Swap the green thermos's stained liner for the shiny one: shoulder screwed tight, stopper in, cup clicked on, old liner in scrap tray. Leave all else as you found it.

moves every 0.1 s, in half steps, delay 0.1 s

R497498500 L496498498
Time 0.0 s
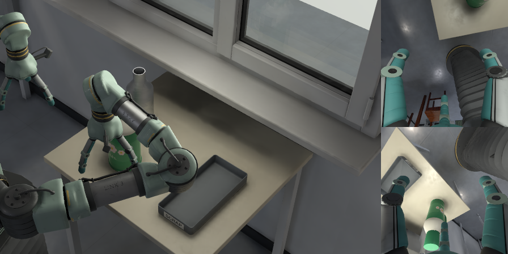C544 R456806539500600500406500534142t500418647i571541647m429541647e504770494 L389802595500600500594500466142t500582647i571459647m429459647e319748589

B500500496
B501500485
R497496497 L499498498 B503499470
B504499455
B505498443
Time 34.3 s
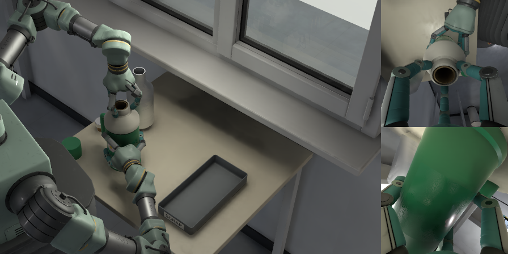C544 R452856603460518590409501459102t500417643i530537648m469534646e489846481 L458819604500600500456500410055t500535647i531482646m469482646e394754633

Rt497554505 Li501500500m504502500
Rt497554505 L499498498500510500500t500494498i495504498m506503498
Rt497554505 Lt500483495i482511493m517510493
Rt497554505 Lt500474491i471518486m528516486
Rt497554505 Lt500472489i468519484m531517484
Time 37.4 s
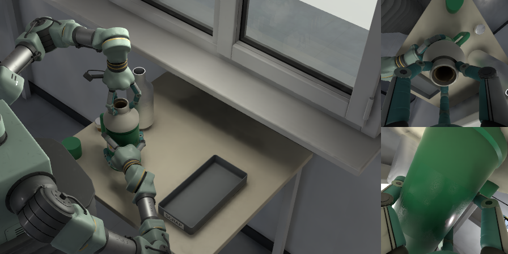C544 R452856603460518590409501459102t500417643i530537648m469534646e489846481 L457817604500600500442500581049t500532646i529483646m472484646e397776636

Rt497554505 L500496497
Rt497554505
Rt497554505
Rt497554505
Rt497554505
Rt497554505 L499486498
Rt497554505 L499466498
Rt497554505 L500438497i470520483
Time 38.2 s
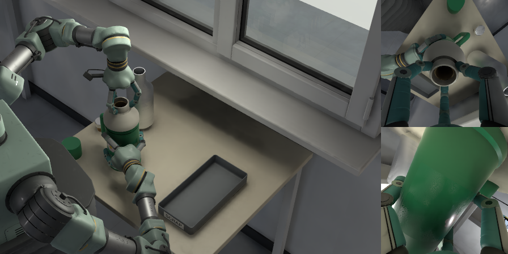C544 R452856603460518590409501459102t500417643i530537648m469534646e489846481 L458816604500600500441500581049t500532646i529483646m472484646e397775636

Rt497554505 L500408497
Rt497554505 L510394502
Rt497554505 L527396513500502500500
Rt497554505 L556418528
Rt497554505 L586444548500504500500
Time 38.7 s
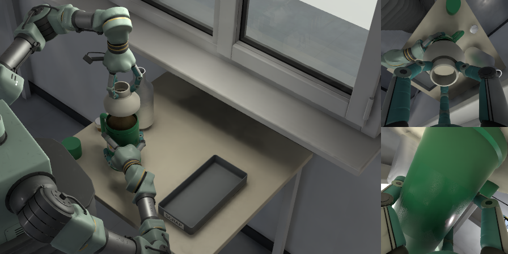C544 R452856603460518590409501459102t500417643i530537648m469534646e489846481 L460800606500600500441500581049t500532646i529483646m472484646e399764634

Rt497554505 L607476561
Rt497554505 L620504569500504500500
Rt497554505 L618534567502504499500
Rt497554505 L609564562
Rt497554505 L591592554502504499500
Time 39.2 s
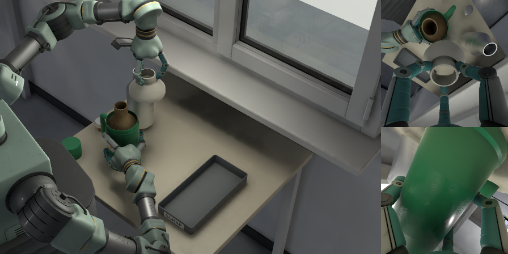C544 R452856603460518590409501459102t500417643i530537648m469534646e489846481 L480797617500600499443501582049t500532646i529483646m472484646e411757626

Rt497554505 L571616542503504500500
Rt497554505 L550632531503504500500
Rt497554505 L533644520502504499500
Rt497554505 L520648511502504499500
Rt497554505 L511648507
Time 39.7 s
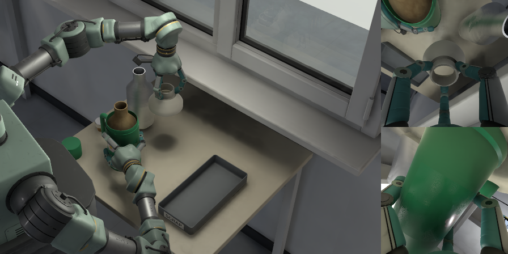C544 R452856603460518590409501459102t500417643i530537648m469534646e489846481 L492820625499600500445500584049t500532646i529483646m472484646e422768621

Rt497554505 L507648502502504499500
Rt497554505 L503648500502504499500e505604488
Rt497554505 L500642497
Rt497554505 L497632497500504500500
Rt497554505 L497610497
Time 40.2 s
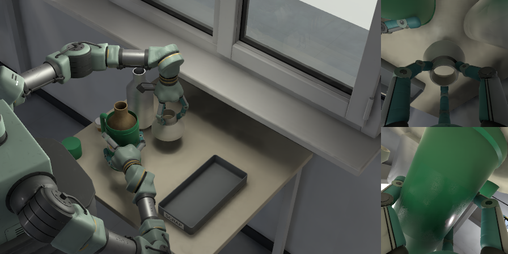C544 R452856603460518590409501459102t500417643i530537648m469534646e489846481 L494849626500600500447500585049t500532646i529483646m472484646e424787620

Rt497554505 L496586498
Rt497554505 L497556497
Rt497554505 L499530498
Rt497554505
Rt497554505 L499502498
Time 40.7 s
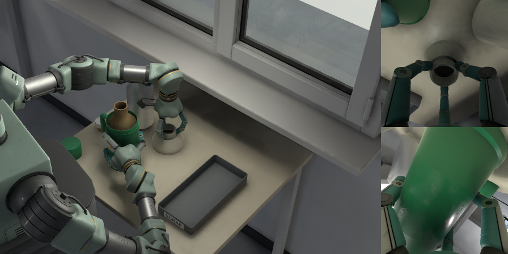C544 R452856603460518590409501459102t500417643i530537648m469534646e489846481 L494863626500600500448500586049t500532646i529483646m473484646e424797617

Rt497554505
Rt497554505
Rt497554505
Rt497554505 Lt500487496i484511494m516510494
Rt497554505 Lt500501500i499500500m501500500
Rt497554505 L497498497t500501500i501499500m499499500
Rt497554505 Lt500502500i502499500m498499500
Rt497554505 L497496497t500503500i502499500m497498500
Rt497554505 L497494500t500508500i507496500m493496500
Rt497554505 L497476500t500509500i508496500m492496500
Rt497554505 L499446498i505497500
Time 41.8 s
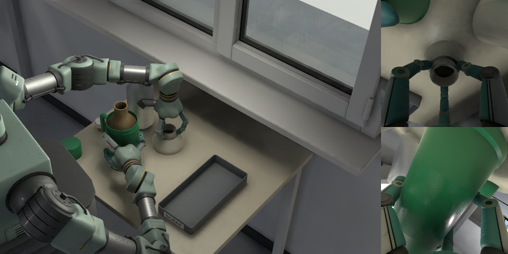C544 R452856603460518590409501459102t500417643i530537648m469534646e489846481 L494863625500600500448500586059t500537646i533481646m468481646e424798617

Rt497554505 L497408497t500497500i497502500m503502500
Rt497554505 L493376495t500487498i486508497m514508497
Rt497554505 L485356492t500495500i496502500m504502500
Rt497554505 L477348485
Rt497554505 L464348476t500502501i502499502m497498502
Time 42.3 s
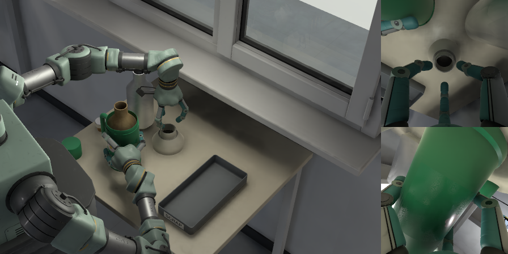C544 R452856603460518590409501459102t500417643i530537648m469534646e489846481 L493847625500600500448500586051t500534645i529483645m472484645e423788621

Rt497554505 L450352469
Rt497554505 L434362459
Rt497554505 L420374453
Rt497554505 L404392443
Rt497554505 L389414435e431464536
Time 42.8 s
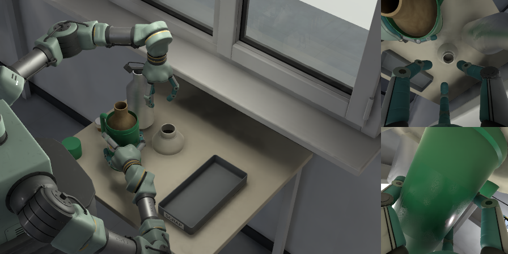C544 R452856603460518590409501459102t500417643i530537648m469534646e489846481 L484820620500600500448500586056t500536646i531482647m469482647e414771627

Rt497554505 L379444430e426490537
Rt497554505 L377480427
Rt497554505 L394516438
Rt497554505 L428548456
Rt497554505 L462564477t500495500i496503500m505503500
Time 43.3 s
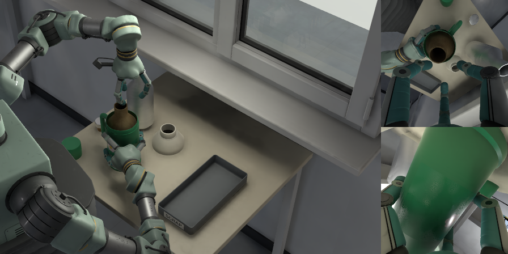C544 R452856603460518590409501459102t500417643i530537648m469534646e489846481 L462810607501600501448500586056t500536646i531482647m469482647e400769634

Rt497554505 L485568489
Rt497554505 L496554495i496503500
Rt497554505 L499534496t500496500i495502500m505503500
Rt497554505 Lt500496500i495502500m505503500
Rt497554505 Lt500496500i495502500m505503500
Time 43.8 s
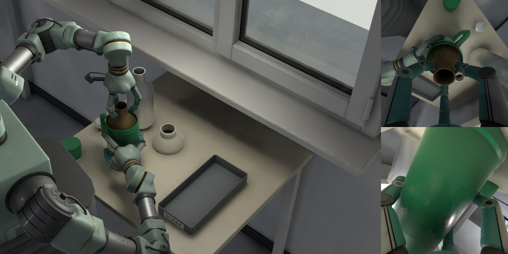C544 R452856603460518590409501459102t500417643i530537648m469534646e489846481 L458821604500600500448500586045t500531646i527485647m474485647e397777636

Rt497554505 L499500498t500496500i496503500m505503500
Rt497554505 Lt500499500i499501499m502501499
Rt497554505 Lt500492497i489506495m511507495
Rt497554505 Lt500484493i480512489m521512488
Rt497554505 Lt500478490i473515485m527516484
Rt497554505
Rt497554505 Lt500480491i475514486
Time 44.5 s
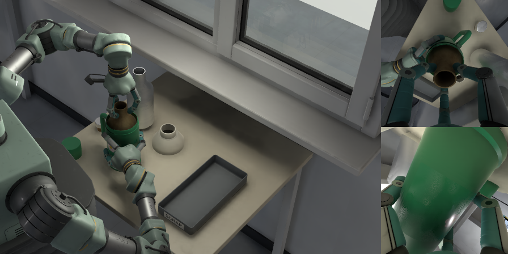C544 R452856603460518590409501459102t500417643i530537648m469534646e489846481 L458822604500600500448500586035t500526646i522487646m478487646e397778636

Rt497554505 L500484497
Rt497554505 L500462497
Rt497554505 L500430497
Rt497554505 L500396497
Rt497554505 L500368497
Rt497554505 L500352497
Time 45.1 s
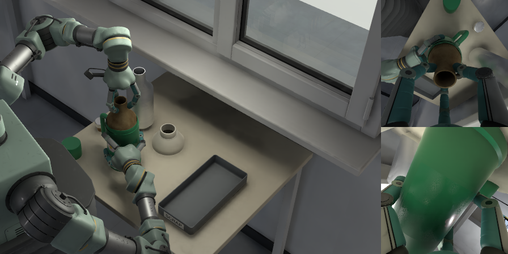C544 R452856603460518590409501459102t500417643i530537648m469534646e489846481 L458815604500600500448500586035t500526646i521487646m478487646e398773635

Rt497554505 L500346497
Rt497554505 L500344497
Rt497554505 L500348497
Rt497554505 L500356497
Rt497554505 L521376490
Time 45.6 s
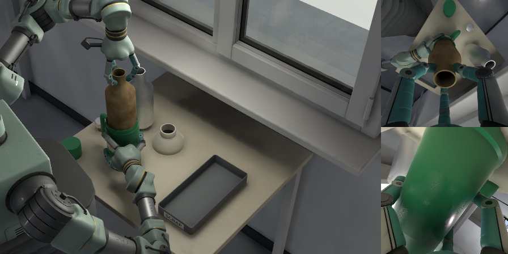C544 R452856603460518590409501459102t500417643i530537648m469534646e489846481 L458787604500600500448500586035t500526646i521487646m478487646e398752631

Rt497554505 L554404480
Rt497554505 L592434466
Rt497554505 L618460454
Rt497554505 L631478441
Rt497554505 L630494431
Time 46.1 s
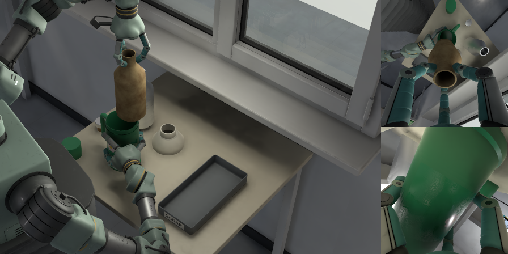C544 R452856603460518590409501459102t500417643i530537648m469534646e489846481 L469769601499600500448500586035t500526646i521487646m478487646e407737620

Rt497554505 L625506422
Rt497554505 L619516414
Rt497554505 L611528405
Rt497554505 L603538399
Rt497554505 L592552395e591546398
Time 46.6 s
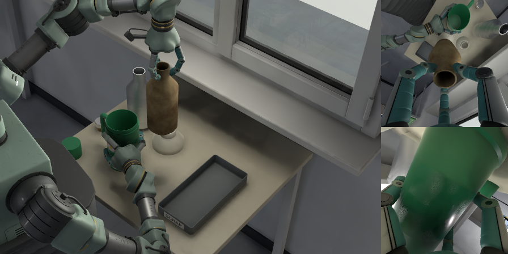C544 R452856603460518590409501459102t500417643i530537648m469534646e489846481 L493770586499600500448500586035t500526646i521487646m478487646e429736601

Rt497554505 L580562394
Rt497554505 L569576396
Rt497554505 L559588400
Rt497554505 L548602409
Rt497554505 L537614421m525517485
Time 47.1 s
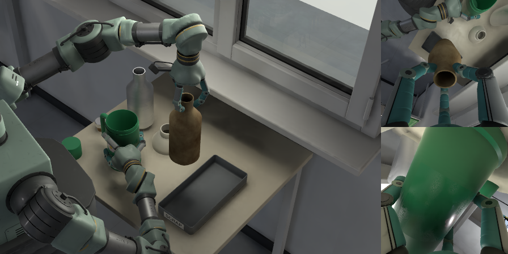C544 R452856603460518590409501459102t500417643i530537648m469534646e489846481 L510783567499600500448499586035t500526646i521487646m478487646e445745583

Rt497554505 L525626437
Rt497554505 L515634453
Rt497554505 L508632469
Rt497554505 L503620485
Rt497554505 L499598493
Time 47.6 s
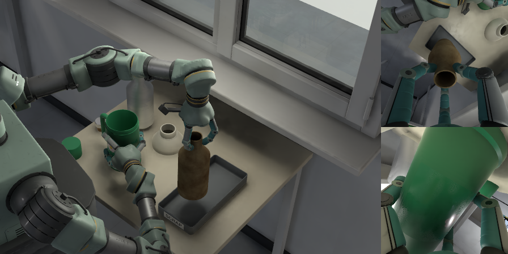C544 R452856603460518590409501459102t500417643i530537648m469534646e489846481 L516808554499600500448499586035t500527646i521487646m478488646e451762579

Rt497554505 L496574498
Rt497554505 L496550498
Rt497554505
Rt497554505 L497510500
Rt497554505
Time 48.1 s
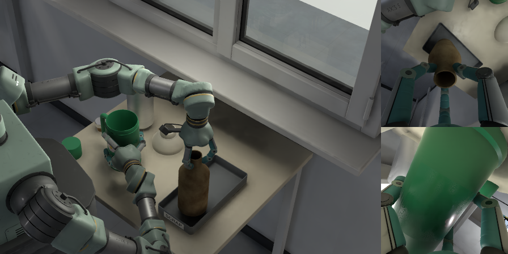C544 R452856603460518590409501459102t500417643i530537648m469534646e489846481 L516823553500600500448500586035t500527646i521487646m478488646e452772581

Rt497554505 Lt500479491i477515487m526515485
Rt497554505
Rt497554505
Rt497554505 Lt500489496i487508495m514509494
Rt497554505 Lt500501500i499500500m500501500
Rt497554505 Lt500502500i501499500m499500500
Rt497554505 L496498501t500502500i502499500m498499500
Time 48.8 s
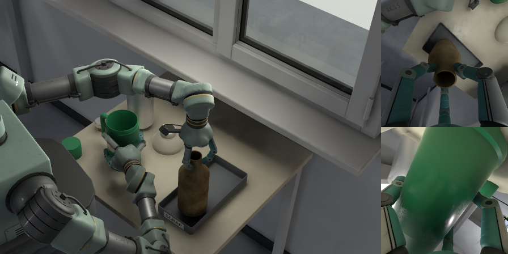C544 R452856603460518590409501459102t500417643i530537648m469534646e489846481 L516823553500600500448500586038t500528646i522487646m477487646e452772581

Rt497554505 Lt500503500i503498500m497498500
Rt497554505 L496494501t500507500i507496500m493496500
Rt497554505 L497476500i508496500m493496500
Rt497554505 L497446500t500504500i506497500m495497500
Rt497554505 L492418512i503499500
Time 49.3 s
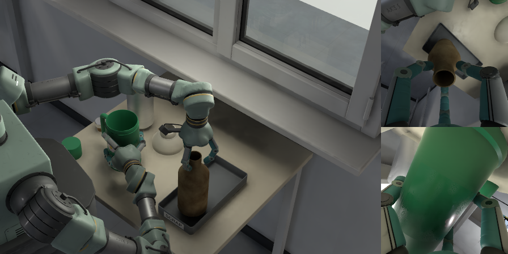C544 R452856603460518590409501459102t500417643i530537648m469534646e489846481 L516822554500600500448500586053t500535646i530483646m470483647e451772581

Rt497554505 L482400534
Rt497554505 L467404566e474444546
Rt497554505 L450422595e457458579
Rt497554505 L438446619e447478601
Rt497554505 L432466632e435486611
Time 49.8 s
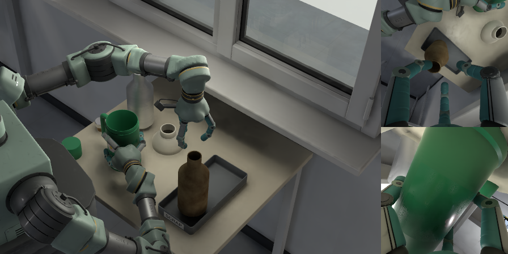C544 R452856603460518590409501459102t500417643i530537648m469534646e489846481 L511806563500600500448500586056t500536646i531482646m469483647e448762586

Rt497554505 L428482638
Rt497554505 L430492639
Rt497554505 L427500639
Rt497554505 L430504639
Rt497554505 L428508641
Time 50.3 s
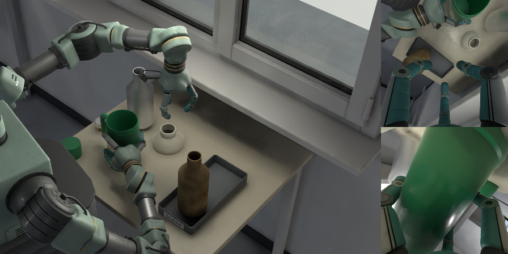C544 R452856603460518590409501459102t500417643i530537648m469534646e489846481 L498803589500600500448500586056t500536646i531482646m469483647e434760608

Rt497554505 L430512639
Rt497554505 L428514638
Rt497554505 L428518638
Rt497554505 L430518636
Rt497554505 L430520636
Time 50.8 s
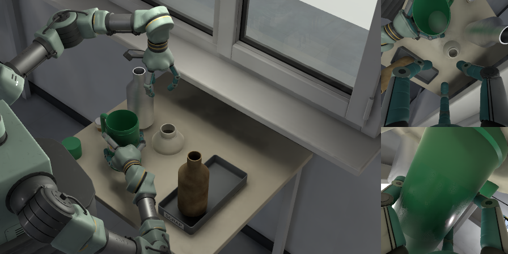C544 R452856603460518590409501459102t500417643i530537648m469534646e489846481 L485806616500600500448500586056t500536646i531482646m469483647e418761623

Rt497554505 L430522636
Rt497554505 L430524636
Rt497554505 L433524628
Rt497554505 L443522612
Rt497554505 L457516582
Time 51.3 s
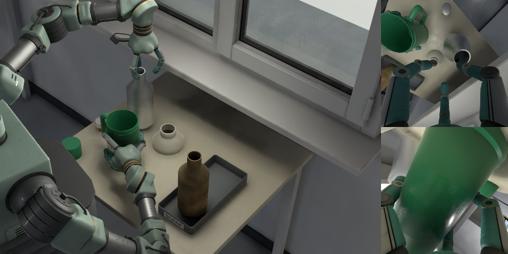C544 R452856603460518590409501459102t500417643i530537648m469534646e489846481 L472811642500600500448500586056t500536646i531482646m469483647e404763631

Rt497554505 L474510549
Rt497554505
Rt497554505 L495500507
Rt497554505
Rt497554505
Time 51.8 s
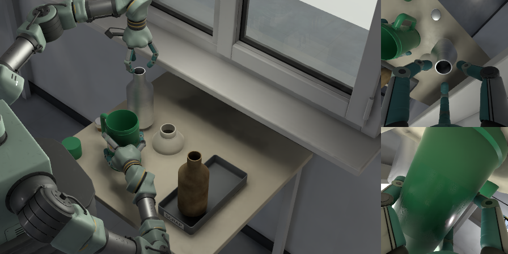C544 R452856603460518590409501459102t500417643i530537648m469534646e489846481 L468813651500600500448500586056t500536646i531482646m469483647e400764633

Rt497554505
Rt497554505
Rt497554505
Rt497554505 L499496496
Rt497554505
Rt497554505
Rt497554505 L500498497
Rt497554505
Rt497554505
Rt497554505
Rt497554505 L499500498
Rt497554505 L499512496e506520500
Rt497554505 L499528496
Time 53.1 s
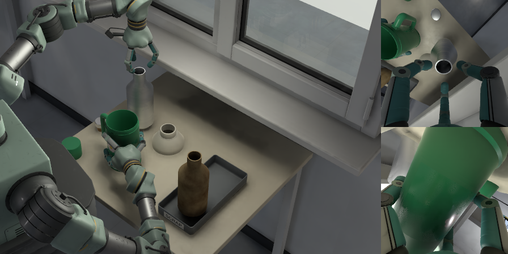C544 R452856603460518590409501459102t500417643i530537648m469534646e489846481 L468813651500600500448500586056t500536646i531482646m469483647e401764633

Rt497554505 L499542496
Rt497554505 L499546498t500497500i497502500m504502500
Rt497554505 L499546498t500496500i496502500
Rt497554505 L499542498m504502500
Rt497554505 L499532498t500496500i496502500m504502500
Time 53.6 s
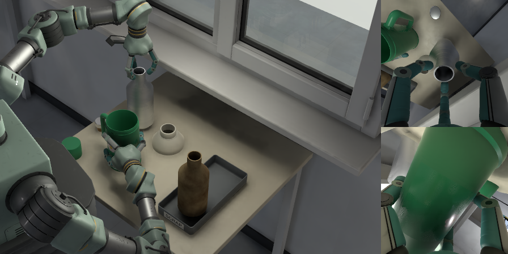C544 R452856603460518590409501459102t500417643i530537648m469534646e489846481 L468821651500600500448500586049t500533646i529484646m472484647e400769634

Rt497554505 Lt500496500i496502500m504502500
Rt497554505 Lt500496500i496502500m504502500
Rt497554505 Lt500496500i496502500m504502500
Rt497554505 Lt500496500i496502500m501500500
Rt497554505 Lt500496501i501500500m500499500
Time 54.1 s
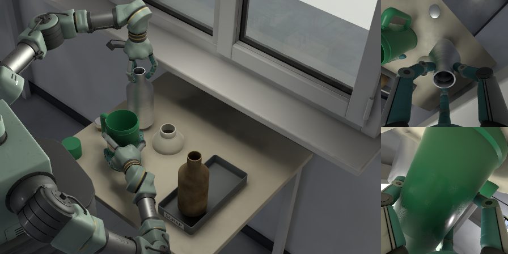C544 R452856603460518590409501459102t500417643i530537648m469534646e489846481 L468824651500600500448500586039t500527646i524486647m476486647e400772634

Rt497554505 Lt500501500i499501499m502501499
Rt497554505 Lt500493497i489507495m513508495
Rt497554505 Lt500486494i479512491m522513490
Rt497554505 Lt500485494i480511491
Rt497554505 L499492496t500485494i480510491
Rt497554505 L499464496m521511490
Rt497554505 L499430496t500485493i479510490
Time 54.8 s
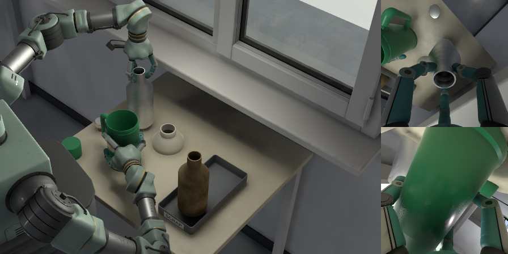C544 R452856603460518590409501459102t500417643i530537648m469534646e489846481 L468824651500600500448500586036t500525646i523488646m477487646e400772634

Rt497554505 L499388493t500482492i476511488m524513488
Rt497554505 L498360489t500480491i474513487m526514486
Rt497554505 L497344481i474513486m527515485
Rt497554505 L495340473
Rt497554505 L490344458
